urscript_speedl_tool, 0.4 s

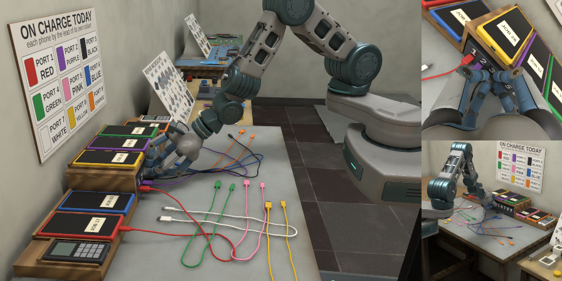R -153 474 836, -76 65 -7, -3 8 100, 19, tips 0 -20 157, 17 0 156, 0 18 157, -17 0 156. Base. Camera 530, 0 42 91, 100 0 0

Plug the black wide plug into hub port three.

speedl(in_tool([0.013, -0.009, -0.050, 0.00, 0.11, -0.02]), a=5)
rq_move(218)
set_thumb([0.000, -0.003, 0.000])
set_index([0.003, 0.000, 0.002])
set_middle([0.000, 0.003, 0.002])
set_ring([0.001, 0.000, 0.000])
set_base([0.000, 0.000, 0.000])
